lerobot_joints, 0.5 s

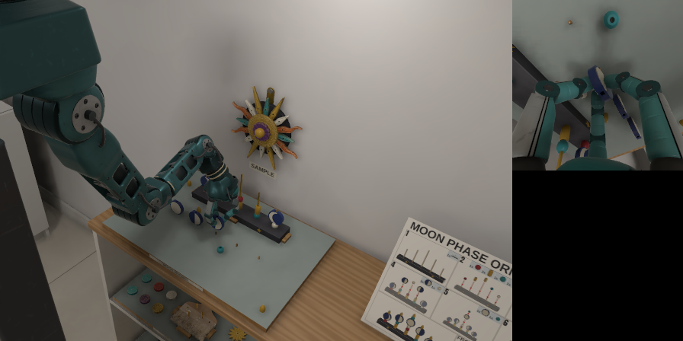R joints -5 20 78 -36 -87 -115, 502 -29 77, -9 1 -100, -44 90 5, 12, tips 0 -13 150, 15 9 152, -10 6 150. Torso joints 803. Base. Camera -302 -552 952, 72 37 -58, 50 -86 8
{"j1.pos": -4.7, "j2.pos": 20.0, "j3.pos": 78.0, "j4.pos": -36.1, "j5.pos": -86.9, "j6.pos": -114.7, "grip.pos": 8, "thumb_x.pos": 0.0, "thumb_y.pos": -13.0, "thumb_z.pos": 150.5, "index_x.pos": 15.5, "index_y.pos": 8.9, "index_z.pos": 151.9, "middle_x.pos": -10.2, "middle_y.pos": 5.9, "middle_z.pos": 150.3, "t1.pos": 803.2, "forward.pos": 0.0, "left.pos": 0.0, "turn_left.pos": 0.0}

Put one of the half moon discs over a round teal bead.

{"j1.pos": -8.5, "j2.pos": 30.0, "j3.pos": 77.5, "j4.pos": -37.8, "j5.pos": -94.6, "j6.pos": -116.0, "grip.pos": 0, "thumb_x.pos": 0.0, "thumb_y.pos": -3.4, "thumb_z.pos": 145.0, "index_x.pos": -3.3, "index_y.pos": -1.9, "index_z.pos": 140.9, "middle_x.pos": 3.4, "middle_y.pos": -2.0, "middle_z.pos": 141.3, "t1.pos": 803.2, "forward.pos": 0.0, "left.pos": 0.0, "turn_left.pos": 0.0}
